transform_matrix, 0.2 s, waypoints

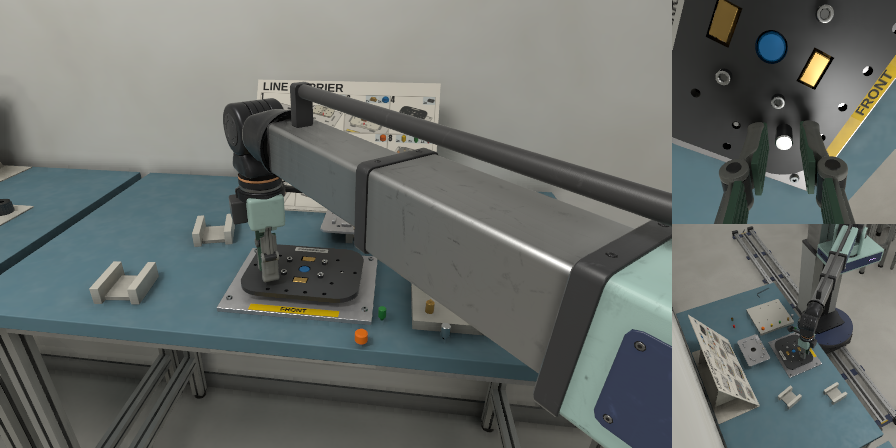R 574 -585 899, 0 0 -100, -47 88 0, 23. Base. Camera 385 -22 1279, 12 -88 -46, -99 -14 0
matrix: -0.882 -0.471 -0.001 0.574 -0.471 0.882 0.001 -0.585 0.000 0.001 -1.000 0.899; gripper: 0.023
base: 0.000 0.000 0.000

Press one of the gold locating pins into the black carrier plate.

matrix: -0.882 -0.471 -0.001 0.573 -0.471 0.882 0.001 -0.586 0.000 0.001 -1.000 0.902
